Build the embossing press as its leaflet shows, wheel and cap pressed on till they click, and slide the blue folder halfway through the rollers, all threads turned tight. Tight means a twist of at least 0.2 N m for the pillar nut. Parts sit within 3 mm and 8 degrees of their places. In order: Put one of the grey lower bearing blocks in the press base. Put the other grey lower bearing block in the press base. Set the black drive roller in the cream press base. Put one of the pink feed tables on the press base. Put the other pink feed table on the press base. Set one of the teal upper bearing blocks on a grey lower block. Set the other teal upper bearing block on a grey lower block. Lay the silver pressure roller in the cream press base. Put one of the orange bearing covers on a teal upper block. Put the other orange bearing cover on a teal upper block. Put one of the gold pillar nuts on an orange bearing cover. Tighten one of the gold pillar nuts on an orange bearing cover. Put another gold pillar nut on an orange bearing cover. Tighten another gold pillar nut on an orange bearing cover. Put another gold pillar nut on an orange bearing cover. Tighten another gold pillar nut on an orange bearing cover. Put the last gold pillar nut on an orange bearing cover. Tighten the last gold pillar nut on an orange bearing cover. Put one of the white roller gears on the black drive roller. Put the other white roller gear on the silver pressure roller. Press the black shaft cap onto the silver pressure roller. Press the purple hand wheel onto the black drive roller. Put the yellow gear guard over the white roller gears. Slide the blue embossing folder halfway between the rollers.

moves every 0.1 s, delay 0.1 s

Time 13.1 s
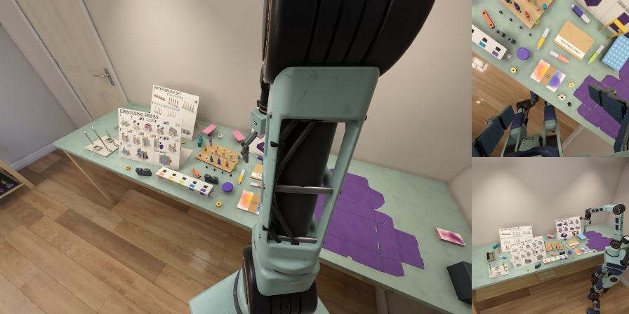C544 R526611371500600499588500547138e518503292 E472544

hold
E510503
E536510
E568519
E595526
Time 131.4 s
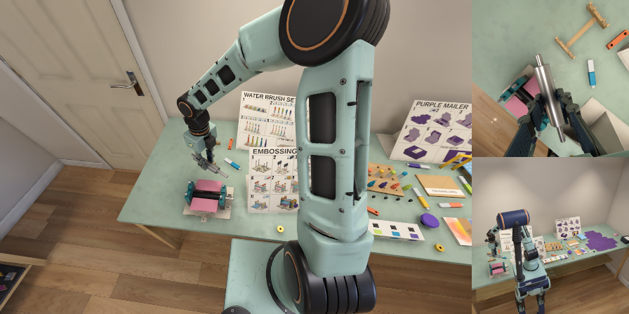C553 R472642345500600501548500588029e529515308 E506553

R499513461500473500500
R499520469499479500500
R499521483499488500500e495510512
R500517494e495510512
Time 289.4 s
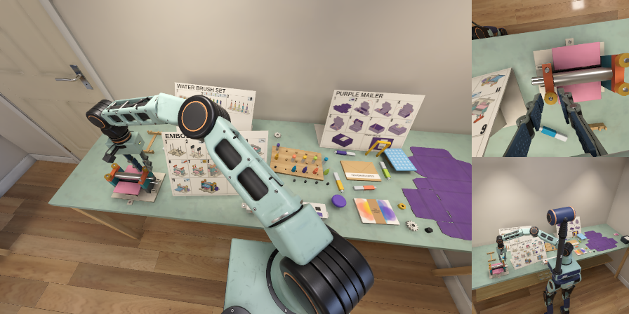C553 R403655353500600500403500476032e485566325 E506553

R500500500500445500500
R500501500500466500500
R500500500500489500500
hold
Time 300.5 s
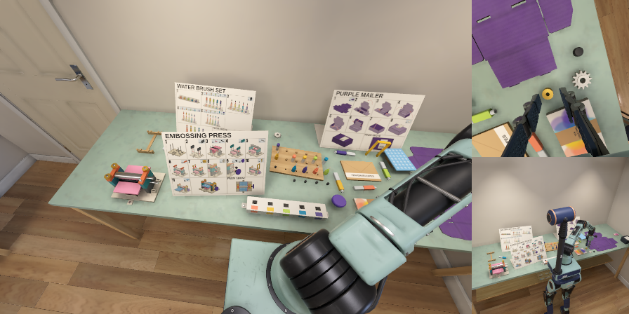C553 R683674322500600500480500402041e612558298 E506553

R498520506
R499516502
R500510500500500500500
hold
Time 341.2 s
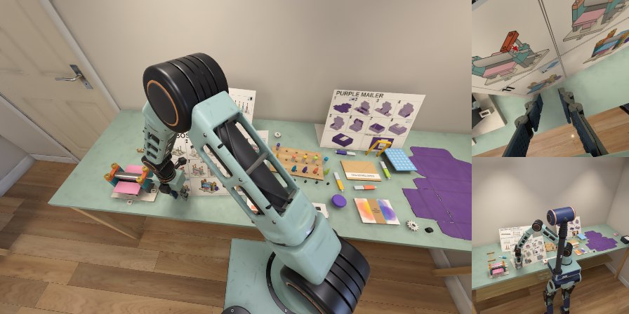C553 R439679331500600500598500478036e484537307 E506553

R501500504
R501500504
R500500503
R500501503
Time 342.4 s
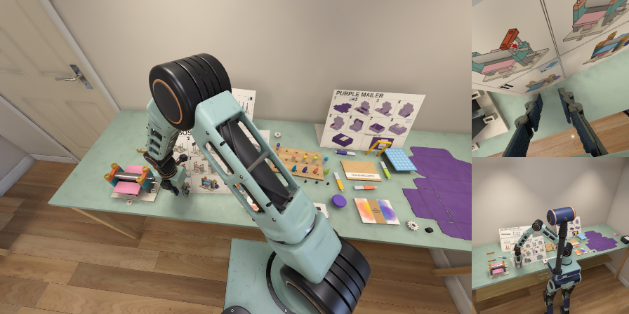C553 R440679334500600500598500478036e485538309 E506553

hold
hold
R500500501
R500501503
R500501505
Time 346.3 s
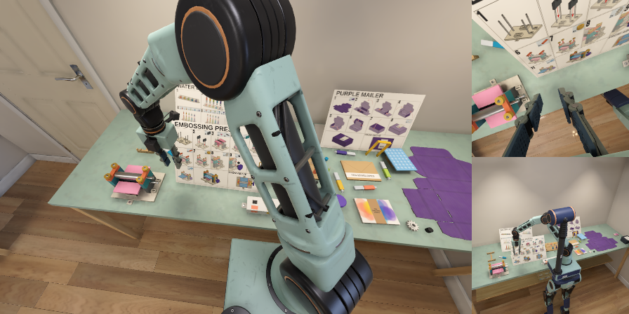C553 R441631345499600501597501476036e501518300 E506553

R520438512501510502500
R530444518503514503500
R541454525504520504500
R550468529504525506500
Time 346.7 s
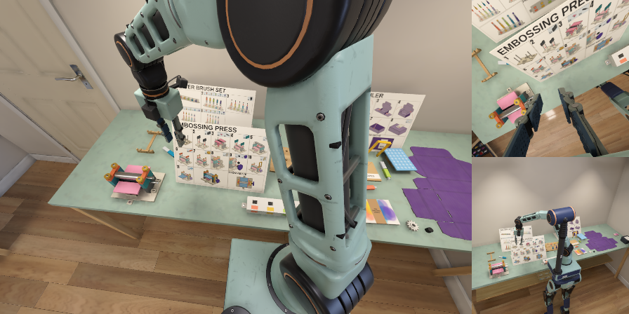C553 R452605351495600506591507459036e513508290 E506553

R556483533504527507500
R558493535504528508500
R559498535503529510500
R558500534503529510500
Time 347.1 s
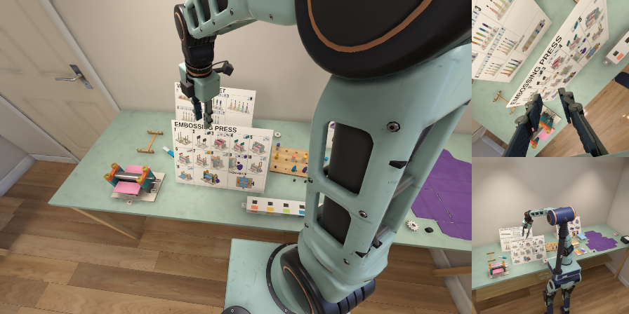C553 R476598366487598515565520427036e524503282 E506553

R559500534503528510500
R559499535503528512500
R560499535502528513500
R560500534501527513500
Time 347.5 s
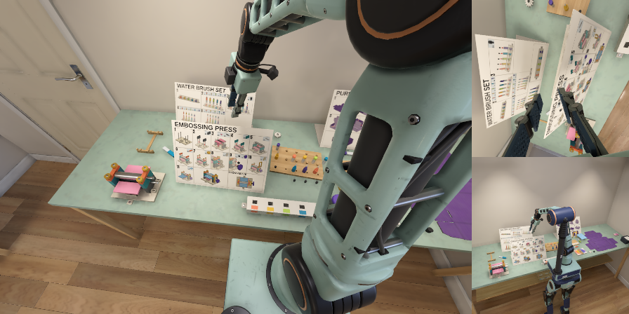C553 R502598381479594526524530408036e531501282 E506553

R558500534500527513500
R559499534500527514500
R559499534500526516500
R559500534499526516500
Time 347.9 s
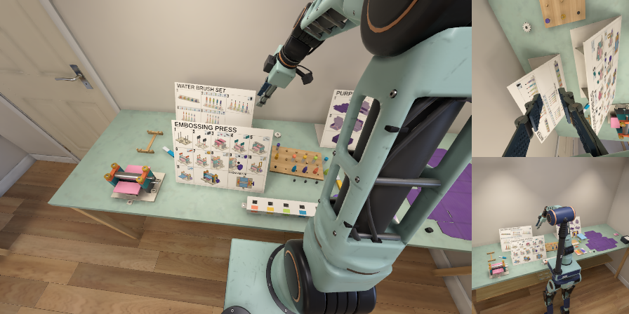C553 R528598396471589535478530407036e538504288 E506553

R558504534498525516500
R558509534498524517500
R553522531498522517500
R548536527499520515500
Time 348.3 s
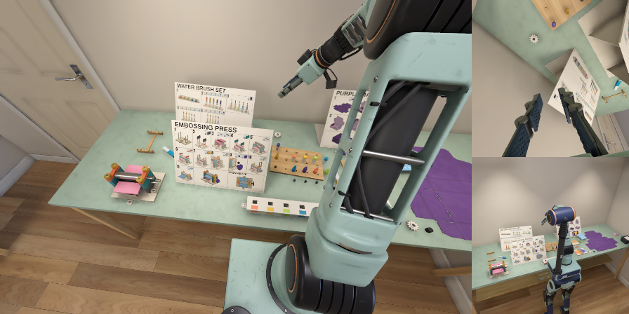C553 R553601411464582544440515422036e547511302 E506553

R536550521499515512500
R525560515499510508500
R514566509500506505500
R508568505500504502500
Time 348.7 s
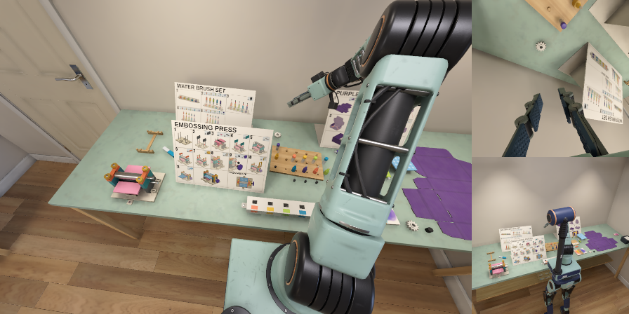C553 R568627420459577549423501436036e562528318 E506553

R503567502
R500569500
R498567500
R497564500
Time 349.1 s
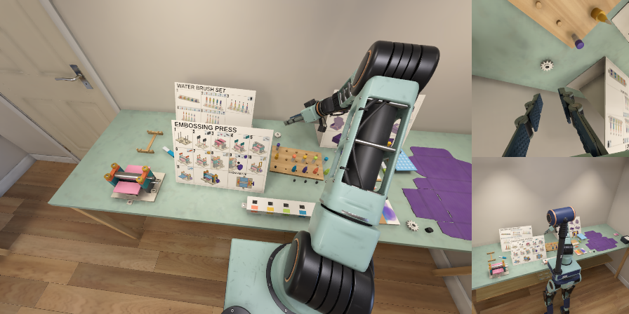C553 R569653421459577550422500437036e568539325 E506553

R496549502
R494533505
R495516505
R497506502500500500500
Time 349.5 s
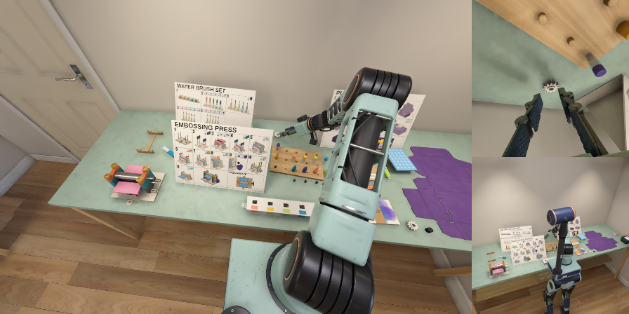C553 R567672423460576550422500437036e573555332 E506553

hold
R500500499
R500500500500500500522
R497503503
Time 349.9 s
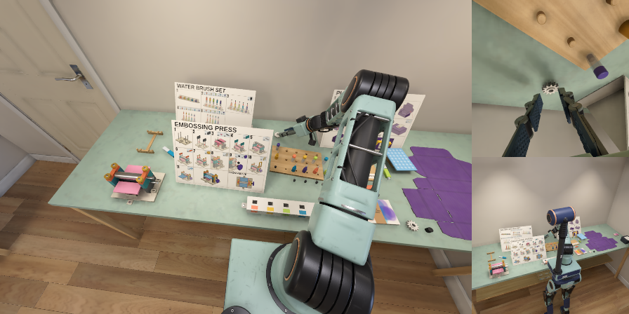C553 R567673423460576550422500437036e573555332 E506553

R493507508
R490512512
R489516513
R491515511
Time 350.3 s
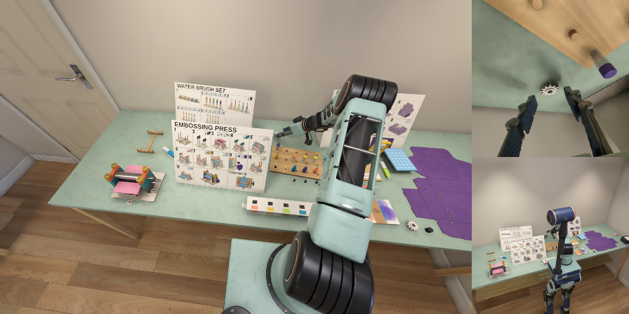C553 R564676426459577550422500437058e572558334 E506553

R493511508
R496506504
hold
hold
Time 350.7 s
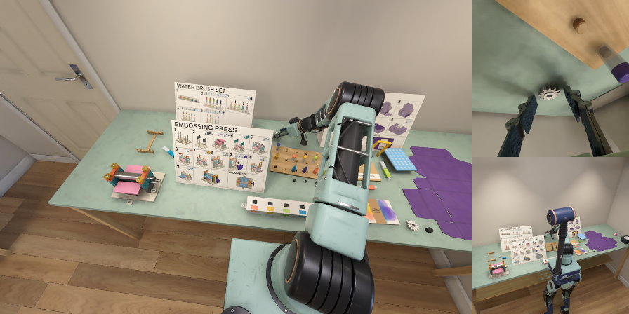C553 R561680429459576550422500437058e570564336 E506553

R501500500500500499475
hold
hold
hold
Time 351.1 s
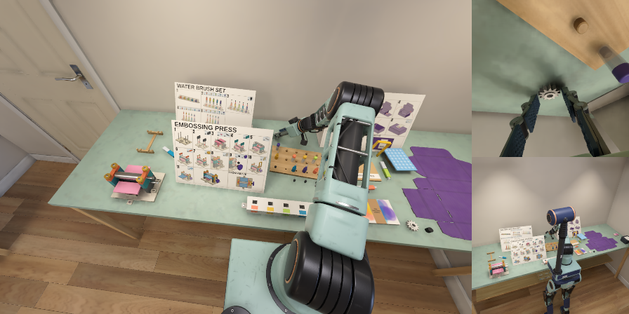C553 R562680429460577550422501437042e570564336 E506553

hold
hold
hold
R500492500500500501490
R500481500
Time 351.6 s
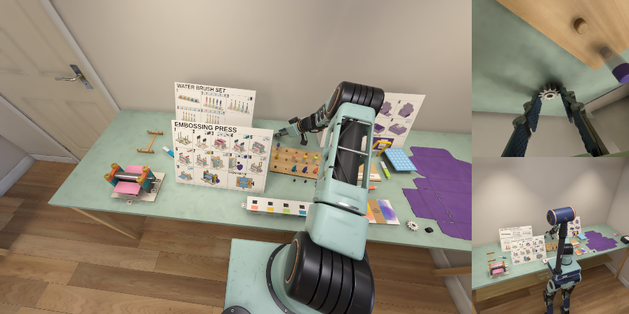C553 R562679429460577550422500437040e570563336 E506553

R499465500
R498450499500499499500
R497441499500498499500
R495437499501497499500
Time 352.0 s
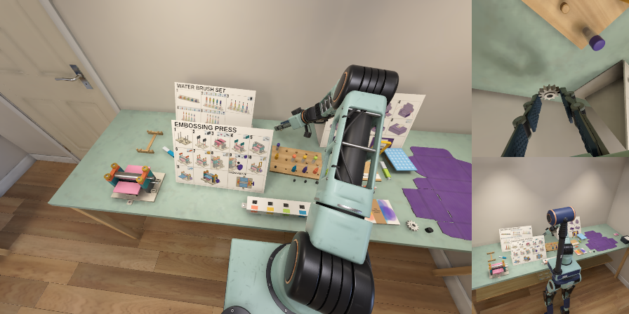C553 R561663429460577550423501437040e568553333 E506553

R492436498501496498500
R488436496502494498500
R482436495503490496500
R476439493505487494500
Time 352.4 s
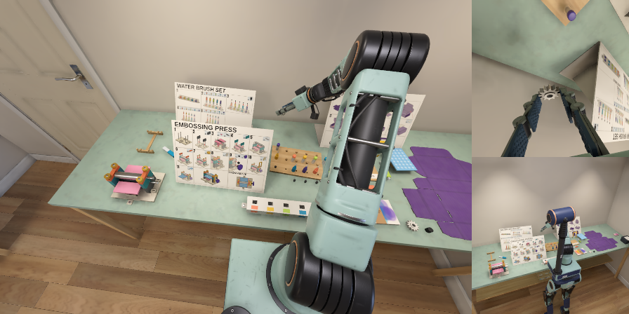C553 R556631427459576550429507430040e559531323 E506553

R467447490507482492500
R458456487509478490500
R453471486511475489500
R451484486512473488500
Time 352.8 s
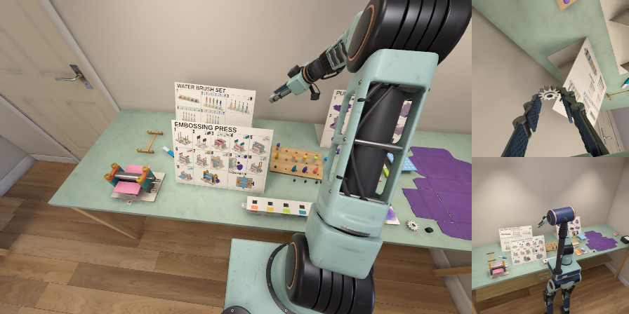C553 R542613423456576547452524416040e553522315 E506553

R451494485512473488500
R451498485512474489500
R452500485513474489500
R452500485514474490500
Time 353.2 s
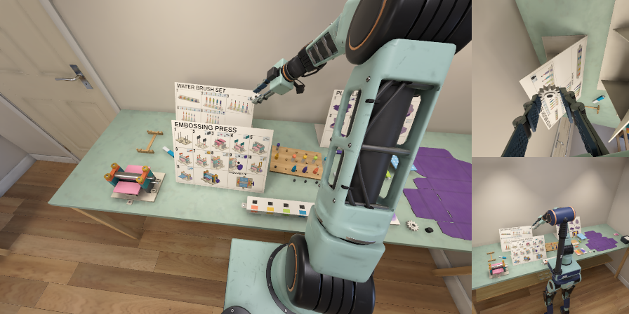C553 R520610416451576543494547412040e548516309 E506553

R451500485514474490500
R451499485514474490500
R451500485514474490500
R451500484515474491500
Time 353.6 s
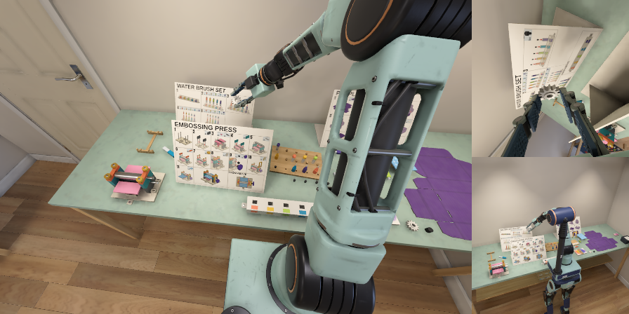C553 R496611408446575539540563434040e544513306 E506553

R451500485516475491500
R452500485516475491500
R451499485516475492500
R450500484516475492500
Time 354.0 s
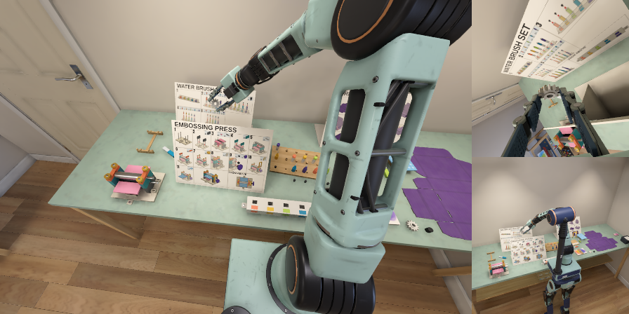C553 R477610402442573536565568466040e542513306 E506553

R451500484517475492500
R451500485518475492500
R451500485518475493500
R451499485518475493500
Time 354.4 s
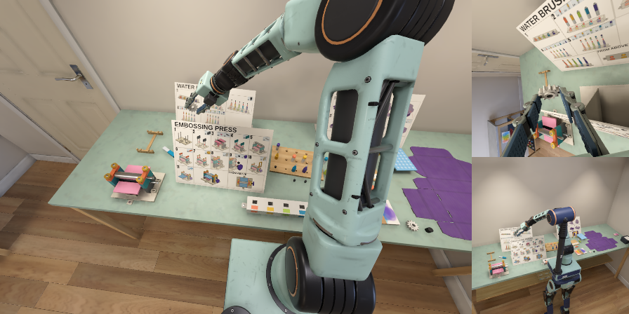C553 R455610395438571532577562512040e538514308 E506553

R451499485518476494500
R451499485519477494500
R451500484519476494500
R451499484520476494500
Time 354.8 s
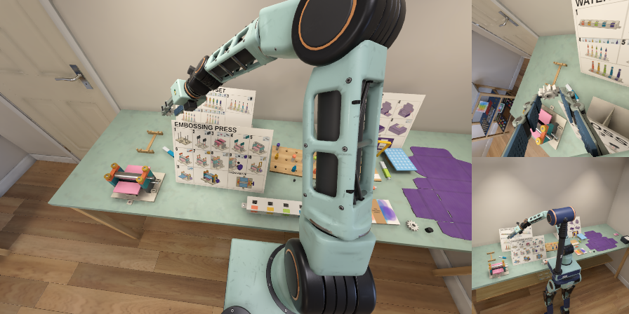C553 R434610388433569528570545556040e533518312 E506553

R451500485520477495500
R451501485520477495500
R450506484521477495500
R451511484521477496500
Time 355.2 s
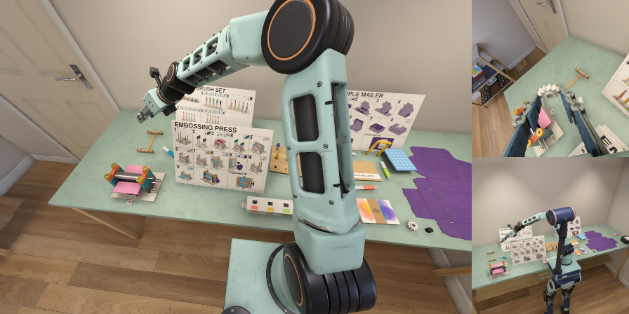C553 R412611381430567524546517587040e525522316 E506553

R454523485520478497500
R458536487519481497500
R467547490515486498500
R481552493509491499500
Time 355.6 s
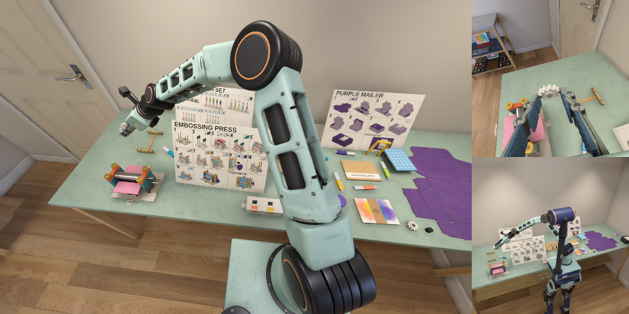C553 R392623375426564521517487598040e514533323 E506553

R493546497504496500500
R498534500501499500500
R501519500
R501507499
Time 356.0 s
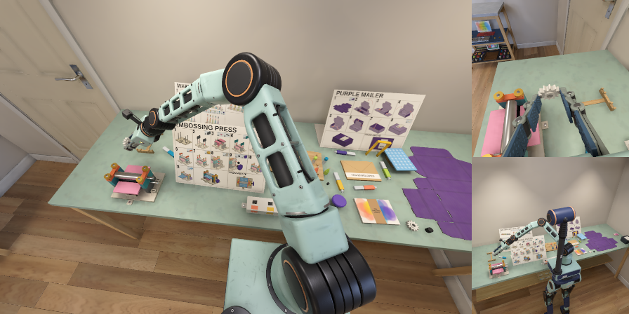C553 R389640374425563520511482598040e509547331 E506553

R501501500
hold
hold
B498498500
B492493500
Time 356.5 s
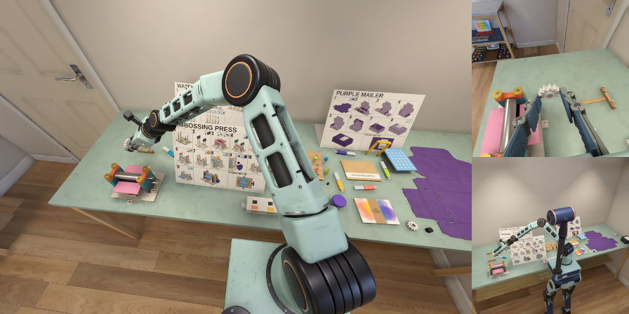C553 R389641374425563520511482598040e509548331 E506553

R501499499501500500500 B484486500
B477479500
B472473501
B468470501
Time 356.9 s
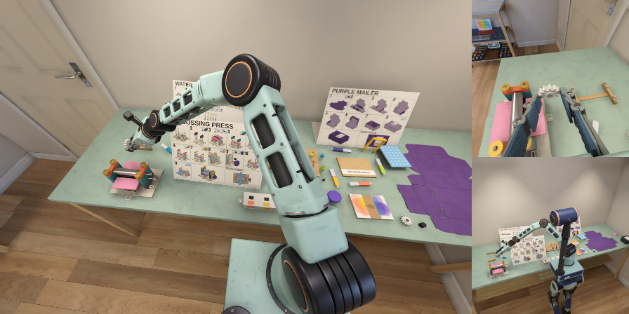C553 R389641374425563520511481598040e509548331 E506553

B465468500
B464466500
R500500500 B464466500
B466469501
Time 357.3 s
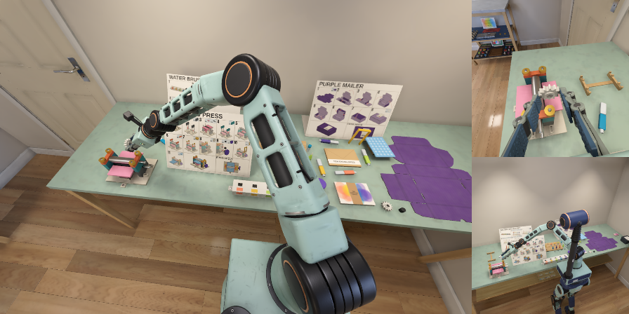C553 R389641374425563521511481598040e509548331 E506553

B470472501
B474475500
B479481500
B486488500
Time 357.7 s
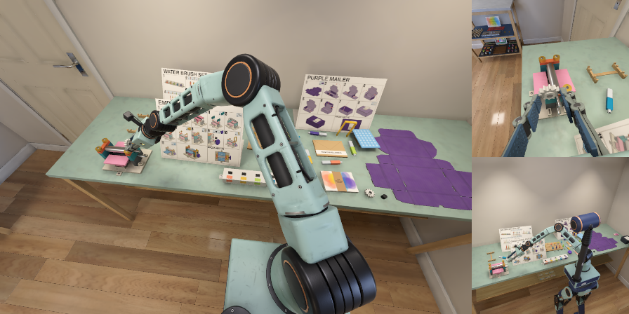C553 R389641374425563521511481598040e509548332 E506553

B494494500
hold
hold
hold
